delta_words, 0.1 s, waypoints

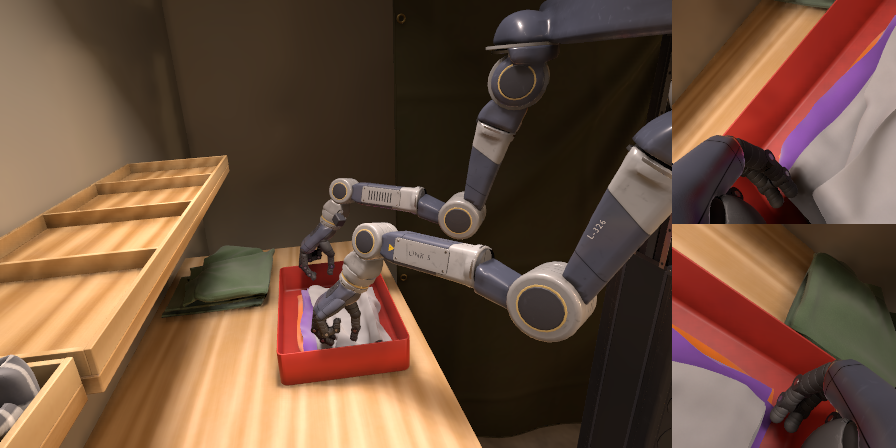R -75 519 1015, 15 99 0, -99 15 -2, 30, tips 15 24 125, 24 69 125, 6 70 125, -10 40 66, -21 39 60. L -22 519 720, 16 99 -3, 97 -16 -17, 32, tips 15 -23 124, 24 -70 125, 6 -70 125, -10 -41 66, -21 -39 59. Base. Camera 596, -2 35 94, 100 6 0

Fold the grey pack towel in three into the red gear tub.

R right 5 up 55 away 8 close 1t500499500i500500500m500500500r500500500l501500499 L right 7 up 55 near 7 tipleft 1 open 1t500501500i500500500m500501500r500500500l500500500
